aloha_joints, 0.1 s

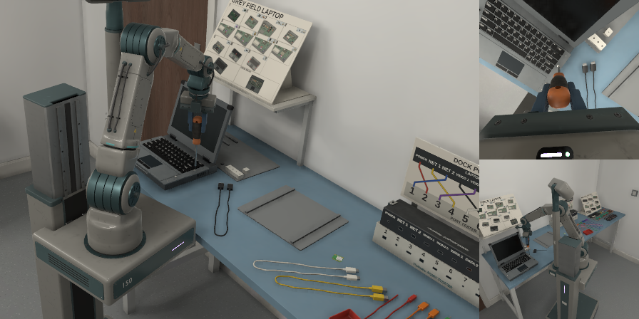R joints -109 21 -7 100 4 57 163, -54 486 209, -2 3 -100, 89 45 -1, 31. Torso joints 490. Base. Camera 963 -824 1013, -47 74 -48, 82 57 8
[-1.899, 0.370, -0.131, 1.747, 0.074, 0.993, 2.844, 0.29, 0.490, 0.000, 0.000, 0.000]

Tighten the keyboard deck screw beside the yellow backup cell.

[-1.844, 0.366, -0.071, 1.737, 0.062, 1.009, 2.355, 0.20, 0.489, 0.000, 0.000, 0.001]
